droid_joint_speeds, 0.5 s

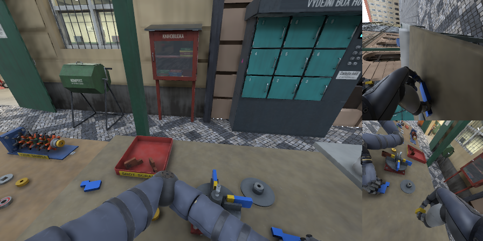R joints 117 59 -105 70 -48 83 122, 560 -361 1052, -1 0 -100, 34 94 0, 0, tips 15 38 124, 16 58 125, 6 45 63, -10 43 56, -22 42 50. L joints 66 -7 -96 104 13 -77 17, 410 -216 831, 70 9 -70, -12 99 1, 32, tips 14 -15 124, 13 -78 125, 6 -44 69, -10 -40 61, -21 -39 55. Torso joints 603. Base. Camera 136 30 1342, 82 30 -48, 34 -94 0

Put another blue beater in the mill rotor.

[0.00, 0.00, 0.00, 0.00, 0.00, 0.00, 0.00, 1.00, 0.000, 0.000, 0.000, 0.000, 0.000, 0.000, 0.000, 0.000, 0.000, 0.000, 0.000, 0.000, 0.000, 0.000, 0.000, 0.17, -0.02, 0.31, 0.14, 0.30, -0.18, -0.18, 0.83, -0.003, -0.001, -0.001, 0.000, 0.000, 0.000, 0.000, 0.000, -0.010, 0.000, -0.001, -0.008, -0.002, -0.003, -0.007, -0.002, 0.000, 0.000, 0.000]
